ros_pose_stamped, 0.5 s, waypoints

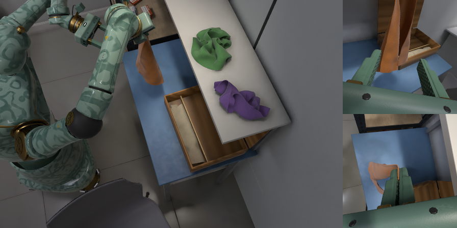R 632 -95 371, 40 36 -84, 92 -14 38, 2. L 529 -6 283, 65 -71 -26, -74 -68 0, 60. Base. Camera 434 -704 1144, 18 35 -92, 90 -44 0
right_pose: {position: {x: 0.6317, y: -0.0950, z: 0.3710}, orientation: {x: 0.702, y: 0.655, z: 0.281, w: 0.005}}
right_gripper: {position: 0.0019}
left_pose: {position: {x: 0.5293, y: -0.0060, z: 0.2828}, orientation: {x: 0.728, y: -0.318, z: 0.556, w: 0.244}}
left_gripper: {position: 0.0595}
base: {forward: 0.0000, left: 0.0000, turn_left: 0.000}

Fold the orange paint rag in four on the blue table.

right_pose: {position: {x: 0.6295, y: -0.0962, z: 0.3767}, orientation: {x: 0.891, y: 0.422, z: 0.112, w: -0.125}}
right_gripper: {position: 0.0014}
left_pose: {position: {x: 0.5301, y: -0.0064, z: 0.2823}, orientation: {x: 0.728, y: -0.318, z: 0.555, w: 0.245}}
